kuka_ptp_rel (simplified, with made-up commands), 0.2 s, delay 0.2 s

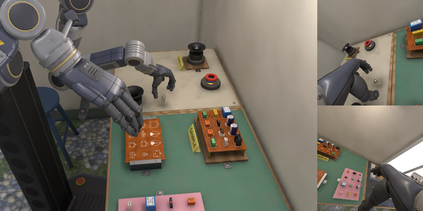R joints 82 93 -49 129 91 -96 47, 356 -263 377, 0 0 -100, 100 0 0, 96, tips 15 -12 123, 21 106 124, 4 106 125, -13 107 122, -28 104 102. L joints 43 -15 -48 120 -41 -87 52, 358 248 74, 0 0 -100, -56 -83 0, 60, tips 15 -9 124, 24 -84 125, 6 -84 125, -10 -40 66, -21 -39 60. Torso joints 607. Base. Camera 555 -682 777, -18 75 -63, 98 21 -2

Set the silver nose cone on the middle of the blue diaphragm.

L: PTP_REL {A1 -0.24, A2 -1.13, A3 1.35, A4 -2.01, A5 -0.31, A6 3.02, A7 0.93}
L: GRIP(37.0)
L: SET_thumb({thumb_x 0.1, thumb_y -1.0, thumb_z 0.1})
L: SET_index({index_x 0.0, index_y -0.8, index_z 0.0})
L: SET_ring({ring_x 0.0, ring_y 0.1, ring_z -1.0})
L: SET_little({little_x -0.3, little_y -0.1, little_z -1.0})
